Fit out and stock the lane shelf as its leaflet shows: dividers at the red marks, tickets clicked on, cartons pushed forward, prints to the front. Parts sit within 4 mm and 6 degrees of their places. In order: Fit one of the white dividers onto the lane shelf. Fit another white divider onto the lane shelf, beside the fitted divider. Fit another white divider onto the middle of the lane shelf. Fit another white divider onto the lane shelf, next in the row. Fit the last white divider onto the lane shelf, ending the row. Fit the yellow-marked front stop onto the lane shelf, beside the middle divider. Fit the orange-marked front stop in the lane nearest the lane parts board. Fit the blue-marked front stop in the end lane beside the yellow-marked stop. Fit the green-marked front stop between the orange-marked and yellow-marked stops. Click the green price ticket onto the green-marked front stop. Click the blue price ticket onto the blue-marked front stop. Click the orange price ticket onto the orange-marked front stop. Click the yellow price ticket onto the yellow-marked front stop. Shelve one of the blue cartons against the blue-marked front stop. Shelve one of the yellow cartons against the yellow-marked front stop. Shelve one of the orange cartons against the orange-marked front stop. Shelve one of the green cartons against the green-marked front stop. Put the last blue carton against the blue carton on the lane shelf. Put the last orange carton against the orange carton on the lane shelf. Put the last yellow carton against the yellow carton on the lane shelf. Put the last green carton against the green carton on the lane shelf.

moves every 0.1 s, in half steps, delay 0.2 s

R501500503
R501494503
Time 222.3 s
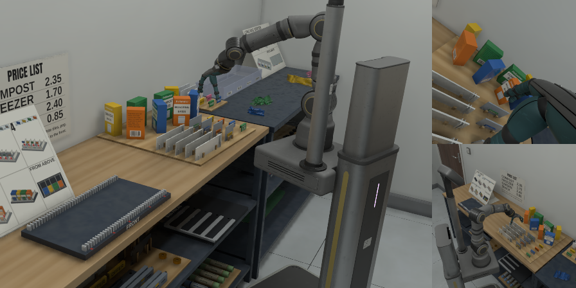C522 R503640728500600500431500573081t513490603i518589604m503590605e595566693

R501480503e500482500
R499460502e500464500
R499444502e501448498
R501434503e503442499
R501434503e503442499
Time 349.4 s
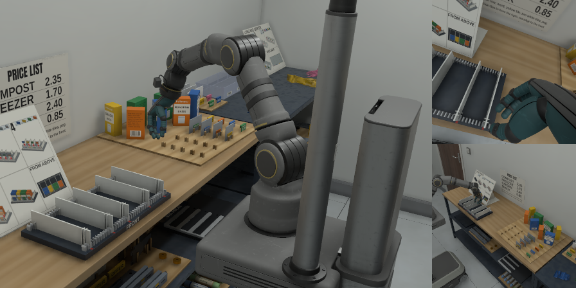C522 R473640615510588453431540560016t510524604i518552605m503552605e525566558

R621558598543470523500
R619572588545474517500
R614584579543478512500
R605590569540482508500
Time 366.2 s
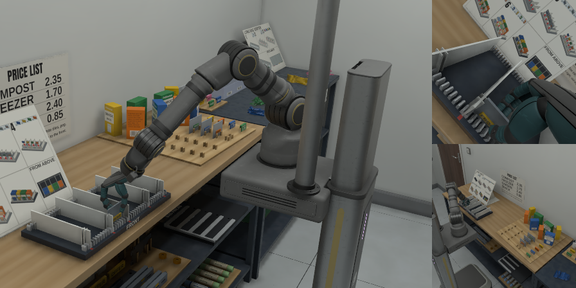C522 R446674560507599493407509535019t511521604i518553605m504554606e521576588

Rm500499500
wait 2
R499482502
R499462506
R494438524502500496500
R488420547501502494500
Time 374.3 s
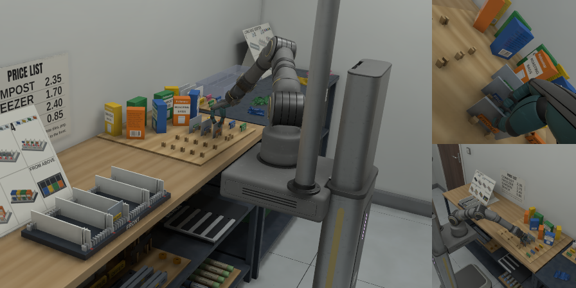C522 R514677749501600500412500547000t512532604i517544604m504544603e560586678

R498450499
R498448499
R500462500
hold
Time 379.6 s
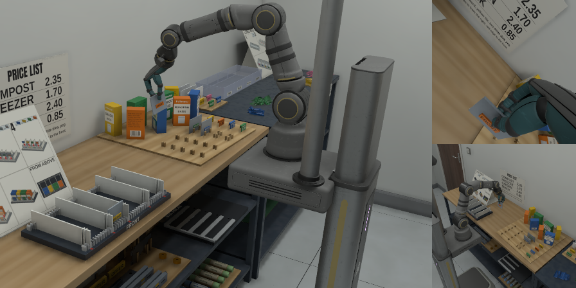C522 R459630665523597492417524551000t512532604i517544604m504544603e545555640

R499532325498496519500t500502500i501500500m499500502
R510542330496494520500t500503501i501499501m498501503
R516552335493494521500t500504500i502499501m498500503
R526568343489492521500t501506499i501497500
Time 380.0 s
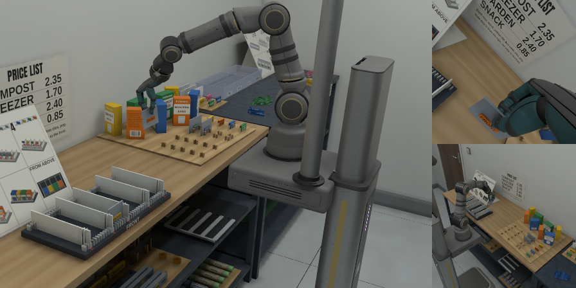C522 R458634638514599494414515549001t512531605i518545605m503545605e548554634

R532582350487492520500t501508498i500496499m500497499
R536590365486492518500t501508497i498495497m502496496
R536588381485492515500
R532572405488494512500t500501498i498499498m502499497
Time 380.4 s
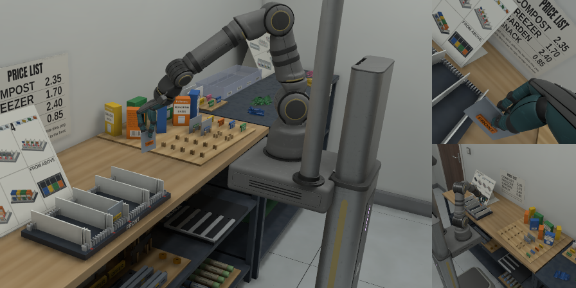C522 R461646614503599489411508545000t512532605i519544605m502545606e547554630

R526554430490494509500t500502498m501498497
R516532459t500503497i499498498
Rt501506498i500497499m500497498
R502506494497500501500t501507499i500496500m499497500
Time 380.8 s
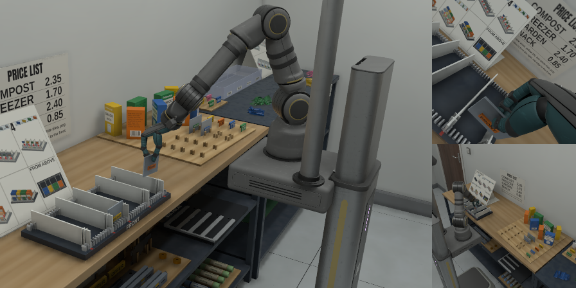C522 R465656601498599484409505541001t512531604i517545604m504544603e544556625

Rt501509499i501495500m498497501
hold
hold
R499508506504498506500
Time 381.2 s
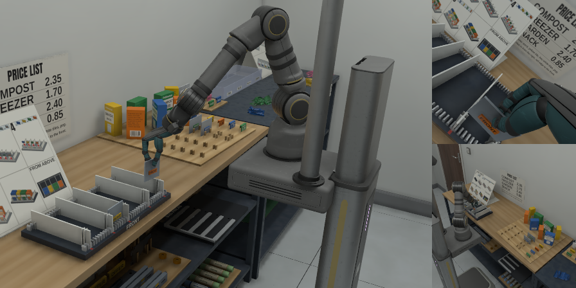C522 R466657600498599483409505541000t512532605i518544605m502544604e543556625

R501518507507494509500
R502522505507494509500
R501520503
R502516501
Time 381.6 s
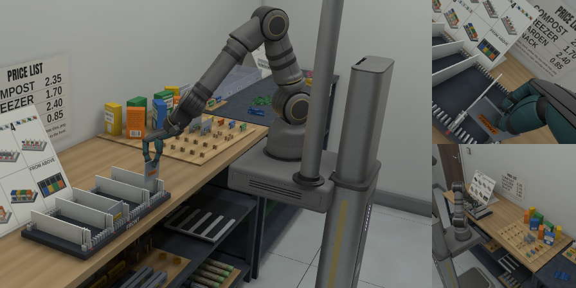C522 R466659600495599486408501540000t512532605i518544605m502544605e543557623

R501514503
R502512505
R501506507
R500504504504500500500
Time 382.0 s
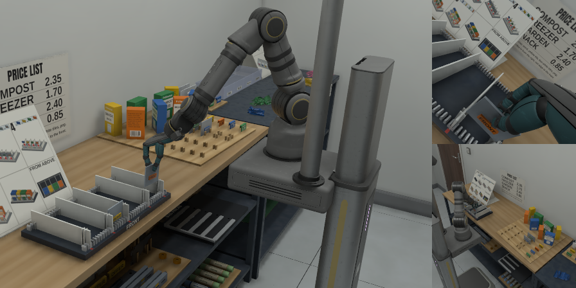C522 R466661601494599487408500539000t512532605i518544605m502544605e541557622

R498504499511500496500
R496506494516500494500
R496506494517500492500
R498504495
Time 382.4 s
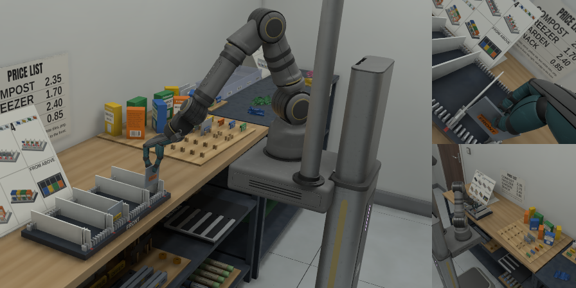C522 R466662601495599491408499539000t512532605i518544605m502544605e540558621

hold
hold
hold
hold
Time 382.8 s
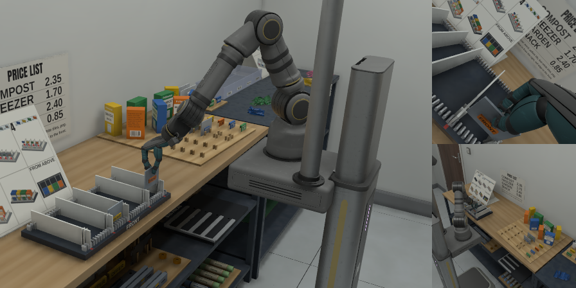C522 R465663600498600496408500539000t512532605i518544605m502544605e539559620

hold
hold
R500500504
hold
R502500505
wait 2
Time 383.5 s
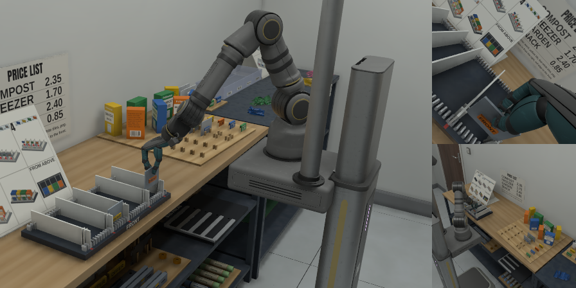C522 R465663600498600496408500539000t512532605i518544605m502544605e539559620

hold
R497512501
R498524499
R498534499
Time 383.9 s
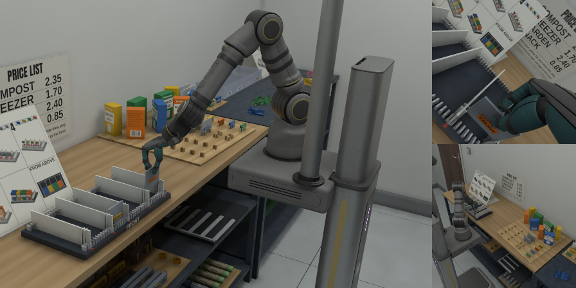C522 R466663600498600496408500539000t512532605i518544605m502544605e539559620

R498538499
R500540500
R500538500500500500500
R499532502
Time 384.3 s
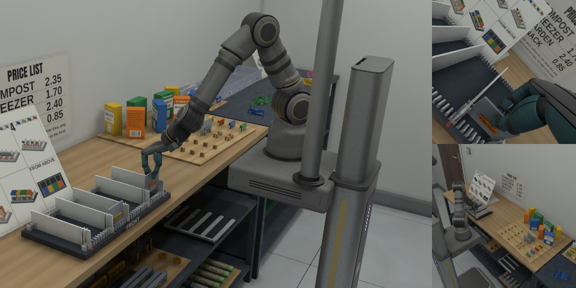C522 R465668600498600496408500539000t512532605i518544605m502544605e535562618

R499524502
R501516503
R501508503
hold
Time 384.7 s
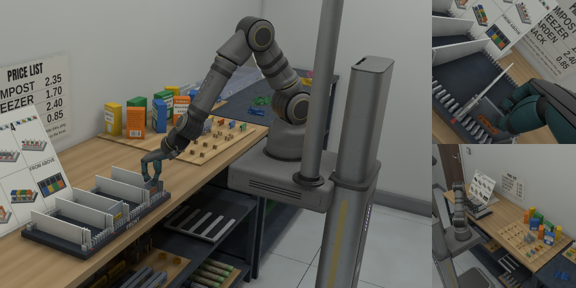C522 R465673600498600496408500539000t512532605i518544605m502544605e532564616

hold
Rt500503499i499500499m503500499
Rt500504498i498503499m503500497
Rt499494499i499510500m501506499
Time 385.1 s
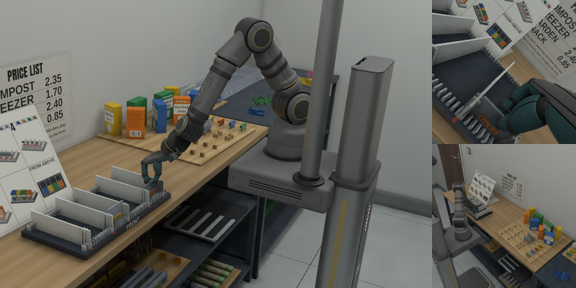C522 R465674600498600496408500539000t512532605i518544605m502544605e532564616

Rt498485498m497511499
Rt499483499i502508501m495512501
Rt499490500i501501501m497505502
Rt500500501m501499502
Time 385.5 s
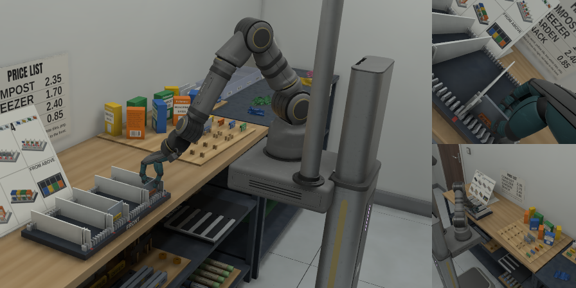C522 R465674600498600496408500539020t511521604i517554605m502554603e532564616

Rt500505501
Rt500506500i500498499m502497500
Rt500504500
Rm501499500
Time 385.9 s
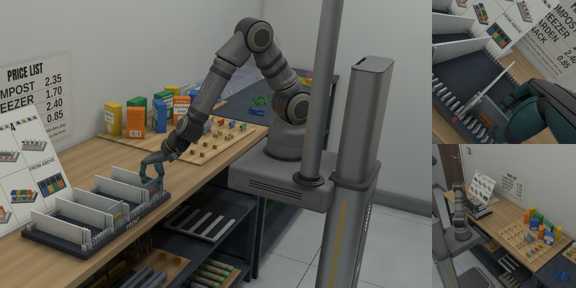C522 R465674600498600496408500539019t511521604i518553606m503553605e532564616

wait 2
R499482502
R500464504
R497438518502502496500
R492418538503504493500
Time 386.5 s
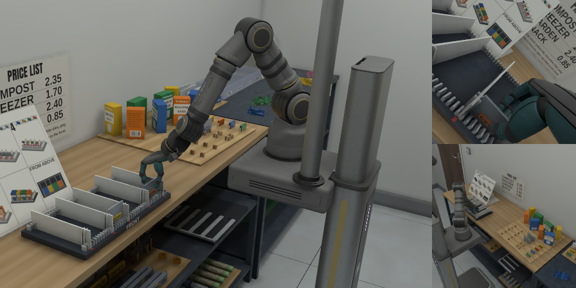C522 R465673600498600496408500539016t511523604i518552605m504552605e533563617

R485404570506508485500
R480396598508510482500
R479396619508512475500
R480402633507512473500
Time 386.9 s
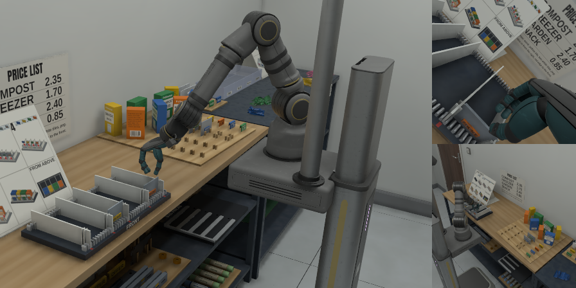C522 R464661606502600498409502541016t511523604i518552605m504552605e540558624

R484414643506512470500
R489426652502512470500
R496440662497510471500
R503452666493510471500
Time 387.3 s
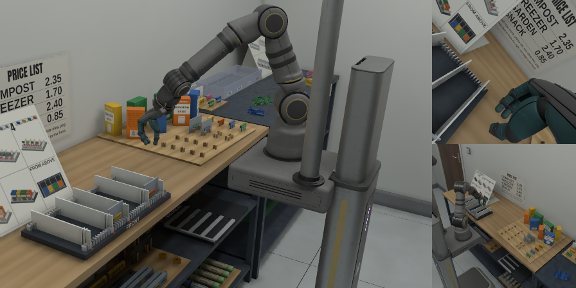C522 R461646627515599501413513548016t511523604i518552605m504552605e544555631

R510462670487506475500
R515470672483504478500
R521480674482502486500
R527488675480502491500
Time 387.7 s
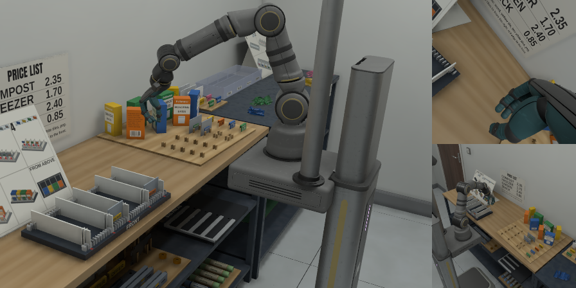C522 R462639652530595496419528552016t511523604i518552605m504552605e543556638

R532496673481500498500
R537502673483498504500
R543510669484496511500
R548518667489496515500
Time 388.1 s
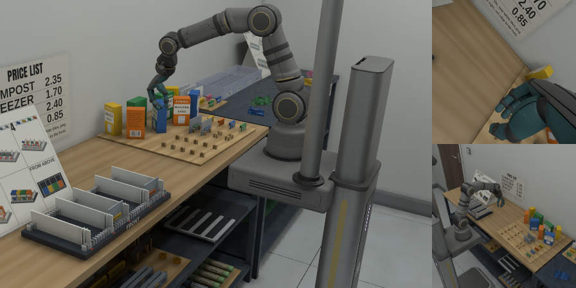C522 R466637678534593486421537549016t511523604i518552605m504552605e541558647

R555526665494496519500
R561530663499498523500
R565536658502498525500
R570542652507498525500
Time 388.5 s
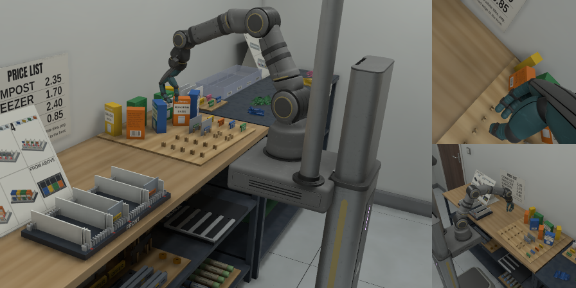C522 R473639704528594481417534545016t511523604i518552605m504552605e542562659

R575552645511498524500
R579562641514500523500
R582574633519500521500
R584582623520502519500
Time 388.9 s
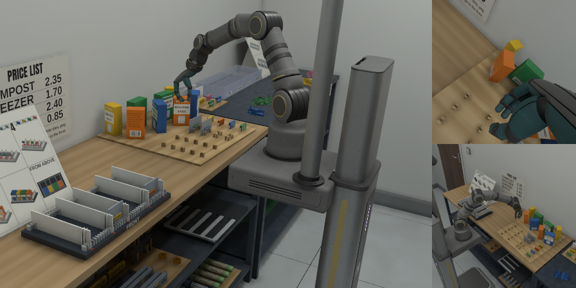C522 R484646727515597484413521545016t511523604i518552605m504552605e546567670

R580582613521502518500
R573578599520502515500
R558564577517502512500
R543546558513502510500
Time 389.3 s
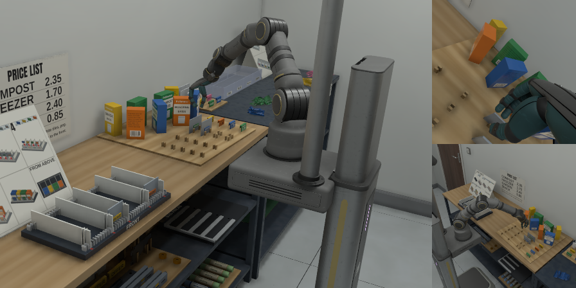C522 R496659746505600493412508547016t511523604i518552605m504552605e554574682

R525528533
R513514516
hold
hold
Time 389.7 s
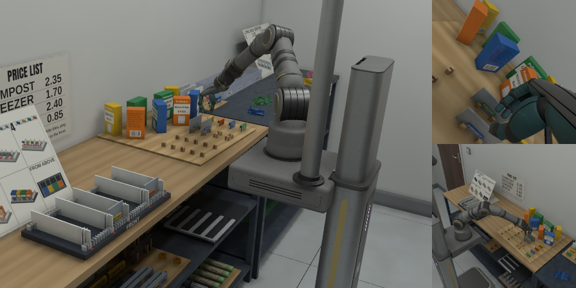C522 R503666755500600500412500548016t511523604i518552605m504552605e559579686

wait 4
R499500497
hold
hold
hold
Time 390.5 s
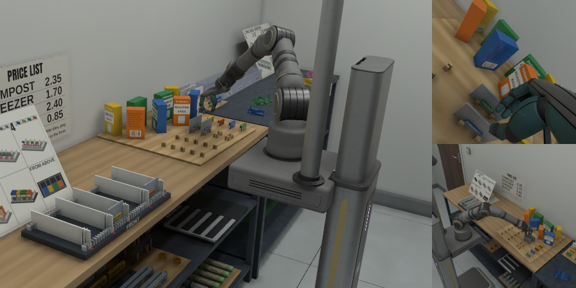C522 R503666756500600500412500548016t511523604i518552605m504552605e559579686

R496512498
R494526498502500501500
R494540498
R496546498
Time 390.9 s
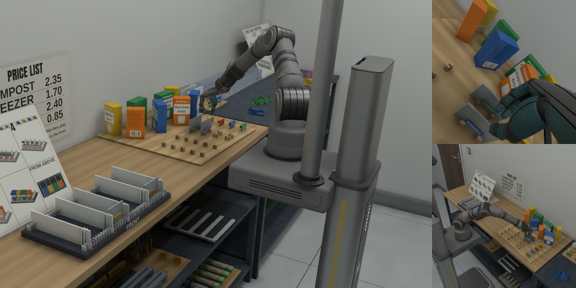C522 R503668755500600500412499548016t511523604i518552605m504552605e559580687

R499546497
R498540499
hold
R500514500
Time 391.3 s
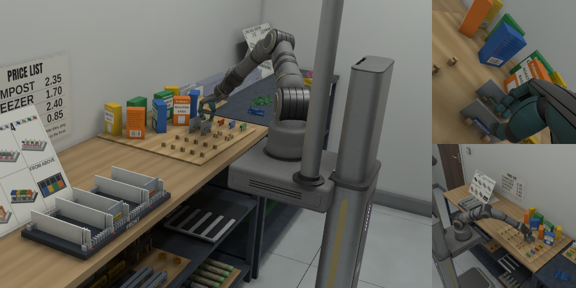C522 R502675755499600501412499548016t511523604i518552605m504552605e559583689

hold
hold
hold
R500500500500498500500
